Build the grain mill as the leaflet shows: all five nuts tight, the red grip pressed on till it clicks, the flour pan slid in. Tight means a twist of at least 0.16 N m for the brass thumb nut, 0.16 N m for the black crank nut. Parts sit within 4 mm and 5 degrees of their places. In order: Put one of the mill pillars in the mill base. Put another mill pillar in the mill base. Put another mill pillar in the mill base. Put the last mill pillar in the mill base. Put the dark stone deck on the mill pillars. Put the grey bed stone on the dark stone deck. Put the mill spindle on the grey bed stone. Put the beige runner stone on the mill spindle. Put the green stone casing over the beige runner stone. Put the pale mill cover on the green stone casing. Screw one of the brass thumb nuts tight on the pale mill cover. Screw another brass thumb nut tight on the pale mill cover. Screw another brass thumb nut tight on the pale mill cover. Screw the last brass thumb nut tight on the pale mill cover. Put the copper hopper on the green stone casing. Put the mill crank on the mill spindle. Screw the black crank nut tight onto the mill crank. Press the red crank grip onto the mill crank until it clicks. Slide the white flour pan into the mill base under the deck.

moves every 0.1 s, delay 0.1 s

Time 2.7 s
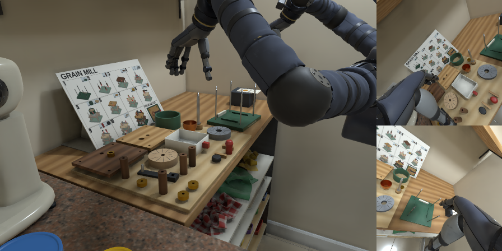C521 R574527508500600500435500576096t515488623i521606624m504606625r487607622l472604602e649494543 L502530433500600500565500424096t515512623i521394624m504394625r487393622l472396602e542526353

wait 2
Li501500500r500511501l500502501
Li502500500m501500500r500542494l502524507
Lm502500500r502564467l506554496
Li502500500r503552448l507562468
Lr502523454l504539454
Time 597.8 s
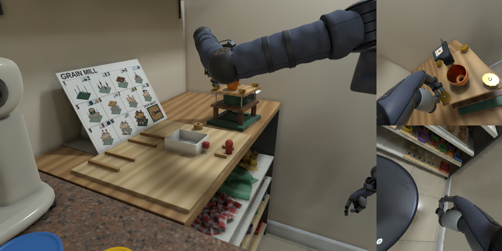C521 R694704498524593471440538571000t532578595i529610621m505540564r490537559l478537554e717577473 L527558527500600501460501408000t508451618i524439625m506440624r490459559l478459552e523525428

Lt509529505i500494500l500501504
L500504498t511520502i499499500r500500502
Lt504502500
Lt500494500
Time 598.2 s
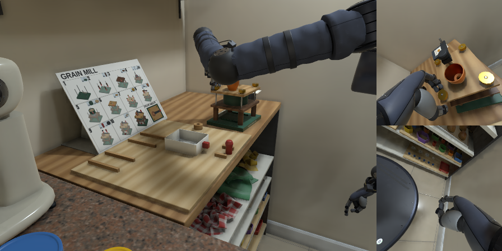C521 R694704498524593472440537571000t532578595i529610621m505540564r490537559l478537554e717577473 L527559525500600500460501408042t515485625i524428625m506429625r490460566l478461559e523525427

Lt497491499
hold
hold
Lt500499500
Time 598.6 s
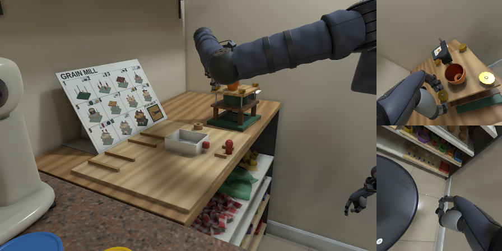C521 R694704498524593472440537571000t532578595i529610621m505540564r490537559l478537554e717577473 L527559525500600500460500408035t515479624i523429625m506429625r490460566l478461559e523525427

hold
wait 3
Lt500495499i500502499m500503499r500500499
Lt500498500i500501500m500501500r501500500
L500500500500497500500t500494499i500502500m500503499r500500499
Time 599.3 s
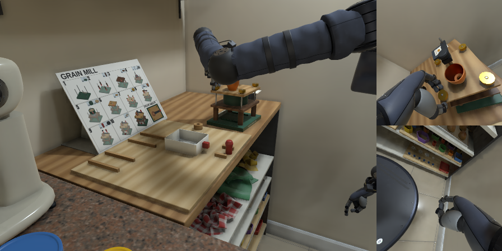C521 R694704498524593471440537571000t532578595i529610621m505540564r490537559l478537554e717577473 L527559525500600500460500408031t515476624i523430625m506430625r490460566l478461559e523525427

L501500500500494500500t501489498i500505500m500505499r500500497l501499498
L501500499500490500500t500499500i500500501m500501500r499500500l501500500
L500500499500487500500t500504501i500499500m500498501r500500501
L501500500500485500500t500506501
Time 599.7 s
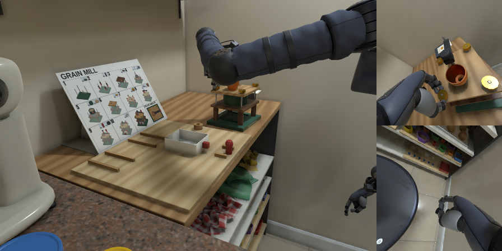C521 R694704498524593472440537571000t532578595i529610621m505540564r490537559l478537554e717577473 L527559525500600500471500404024t515472623i524432626m506433625r490460565l479461558e523525426

L501500500500484500500l500500501
L501499499500484500500e498497495
L501499499500484501500
L501499499500484501500
